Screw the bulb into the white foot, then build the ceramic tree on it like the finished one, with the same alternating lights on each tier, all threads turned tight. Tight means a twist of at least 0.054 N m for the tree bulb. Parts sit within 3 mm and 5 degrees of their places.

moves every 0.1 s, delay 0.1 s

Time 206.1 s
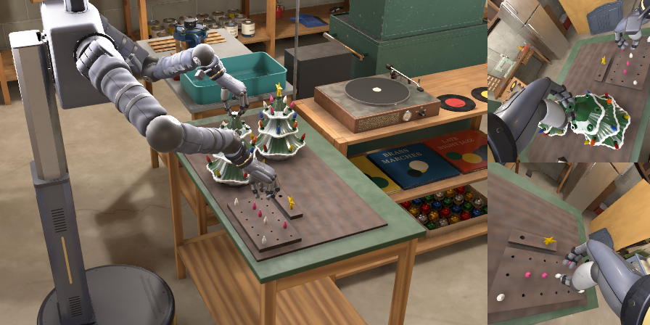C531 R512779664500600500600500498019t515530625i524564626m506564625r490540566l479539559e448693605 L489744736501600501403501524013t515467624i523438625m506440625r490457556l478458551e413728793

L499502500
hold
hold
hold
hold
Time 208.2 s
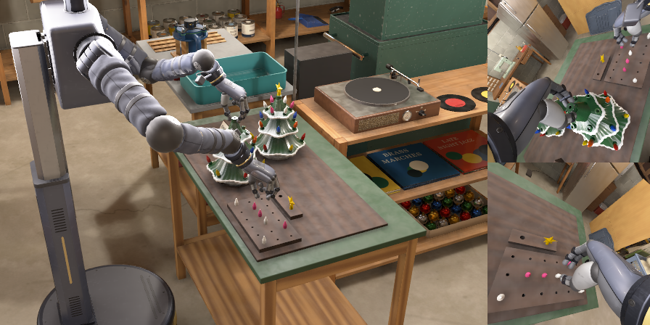C531 R512779664500600500600500498019t515530625i524564626m506564625r490540566l479539559e448693605 L489749736501600501403501525017t514470624i523437625m506438625r490457556l478458551e411730794

Lm500492500r500502504l501502505
Lr500501503l500501503
Lr500501507l501502503
Ll501502503
Lr500501505
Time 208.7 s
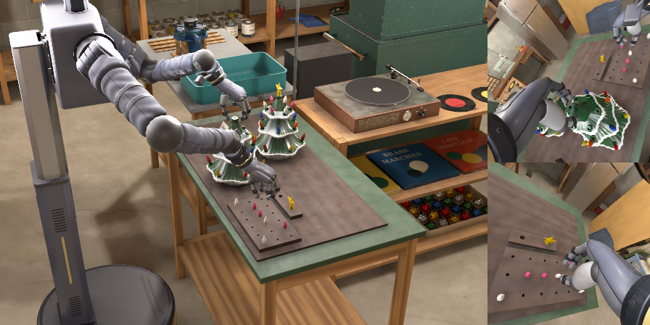C531 R512779664500600500600500498019t515530625i524564626m506564625r490540566l479539559e448693605 L489749736501600501403501525034t515477624i523429625m506429625r490459561l478460555e411730794

Li501500500r500500502
Lr500500501l500500501
hold
L500498500l500499501
L500497500
L499495500l500499501
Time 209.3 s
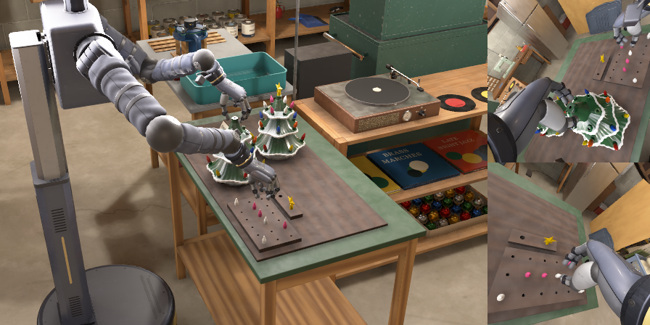C531 R512779664500600500600500498019t515530625i524564626m506564625r490540566l479539559e448693605 L489748736501600501403501525034t515478624i524429625m506429625r490460566l478461559e411730794

L499491500
L500488500
L500487500
L500489500l501500500
L500491501
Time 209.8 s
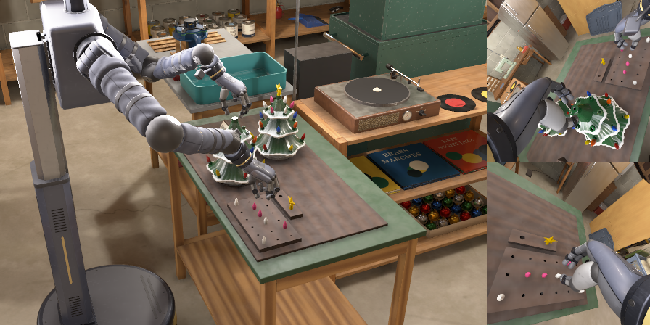C531 R512779664500600500600500498019t515530625i524564626m506564625r490540566l479539559e448693605 L489743735502600501403501525034t515478624i524429625m506429625r490460566l478461559e413728793

L500494501
hold
hold
hold
R498500502 L497494504
R495501505 L494488511
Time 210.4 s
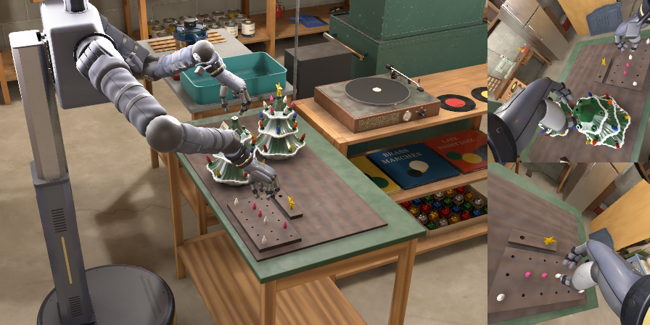C531 R512779664500600500600500498019t515530625i524564626m506564625r490540566l479539559e448693605 L489741736501600501403501525034t515478624i524429625m506429625r490460566l479461559e414727793

R492502508501498500500 L488483521e497495520
R490502510501497500500 L483480530e495488535
R488504512500497500500 L478480538e489488540
R485506515500496500500 L475482543e482493538
R483509516500495500500 L473486546
